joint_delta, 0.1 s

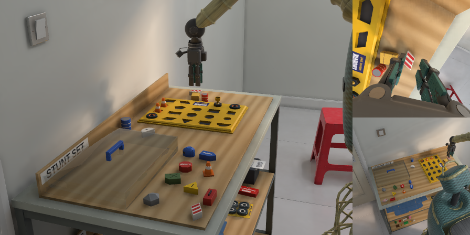R joints 129 37 8 87 -42 -47 4, 788 -514 874, 0 0 -100, 5 -100 0, 35. Torso joints 630. Camera 296 1398 1512, 27 -88 -38, -96 -28 -3

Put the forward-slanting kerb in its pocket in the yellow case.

R496503505500492501505500
